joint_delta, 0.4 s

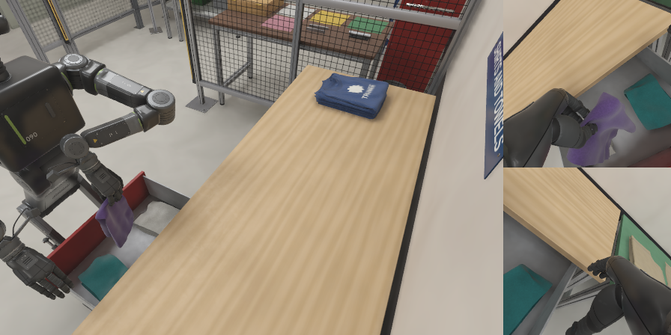R joints 43 82 -77 137 21 -57 76, 324 -293 883, 0 0 -100, 100 1 0, 96, tips 15 -12 123, 21 106 124, 4 106 125, -13 107 122, -28 103 103. L joints 76 13 -93 124 53 -101 108, 291 -28 939, -24 0 -97, -97 0 24, 0, tips 21 -42 123, 20 -61 127, 1 -53 125, -13 -48 122, -28 -50 109. Torso joints 346. Base. Camera 1028 -361 1761, -33 61 -72, 88 47 0

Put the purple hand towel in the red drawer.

R500500500500500500500499t500500500i500500500m500500500l500501499 L481493484517482493525500t501461476i499530486m504512493r500499500l500500500 B500500500
